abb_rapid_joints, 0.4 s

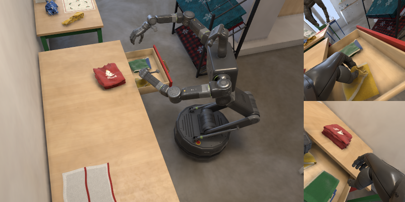R joints 108 63 -96 77 109 -45 -21, 645 -380 903, 18 10 -98, 86 46 21, 42, tips 15 18 125, 21 75 126, 4 75 125, -13 76 122, -27 77 109. L joints 83 2 -83 53 106 -54 -39, 553 -143 736, -16 -14 -98, -18 98 -11, 3, tips 16 -42 122, 21 -59 125, 4 -60 125, -13 -55 122, -27 -57 110. Torso joints 174. Base. Camera 651 1399 2383, -6 -62 -78, -100 3 6
T_ROB_R: MoveAbsJ [107.7,63.5,-95.7,76.6,109.0,-44.7,-21.3], vmax, fine, tool0;
T_ROB_R: g_MoveTo 41.8;
T_ROB_R: Set_thumb [14.5,18.2,124.7];
T_ROB_R: Set_index [21.1,74.8,125.8];
T_ROB_R: Set_middle [3.9,75.3,125.3];
T_ROB_R: Set_ring [-12.5,76.1,121.8];
T_ROB_R: Set_little [-27.1,77.2,109.2];
T_ROB_L: MoveAbsJ [82.7,1.6,-82.6,53.0,106.5,-53.6,-38.7], vmax, fine, tool0;
T_ROB_L: g_MoveTo 2.9;
T_ROB_L: Set_thumb [16.2,-41.6,122.4];
T_ROB_L: Set_index [20.7,-59.2,124.8];
T_ROB_L: Set_middle [4.4,-59.7,124.5];
T_ROB_L: Set_ring [-12.9,-55.3,121.9];
T_ROB_L: Set_little [-27.2,-57.0,109.5];
Set_torso [173.6];
Set_base [0.0,0.0,0.0];

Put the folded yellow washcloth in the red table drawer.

T_ROB_R: g_MoveTo 42.0;
T_ROB_R: Set_thumb [14.6,18.1,124.7];
T_ROB_R: Set_index [21.1,74.2,125.8];
T_ROB_R: Set_middle [3.9,75.7,125.3];
T_ROB_R: Set_ring [-12.5,76.2,121.8];
T_ROB_R: Set_little [-27.1,76.7,109.2];
T_ROB_L: MoveAbsJ [81.0,4.1,-82.8,58.1,104.5,-49.1,-38.3], vmax, fine, tool0;
T_ROB_L: g_MoveTo 0.0;
T_ROB_L: Set_thumb [16.8,-51.2,119.1];
T_ROB_L: Set_index [20.4,-51.6,121.8];
T_ROB_L: Set_middle [4.6,-57.1,123.2];
T_ROB_L: Set_ring [-12.9,-55.8,121.5];
T_ROB_L: Set_little [-27.2,-56.9,109.6];
